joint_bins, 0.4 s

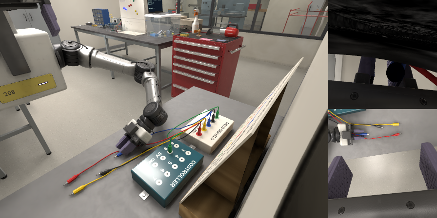R joints 124 14 -81 81 -83 102 -111, 521 -11 429, 42 0 -91, 0 -100 0, 94. L joints 71 41 -82 83 135 -60 101, 563 123 26, -15 -85 -50, 99 -17 -1, 19. Torso joints 254. Camera 961 -95 481, -56 62 -55, 75 67 0

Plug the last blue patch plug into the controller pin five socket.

128 128 128 128 128 128 128 255 128 128 128 128 128 128 128 1 128
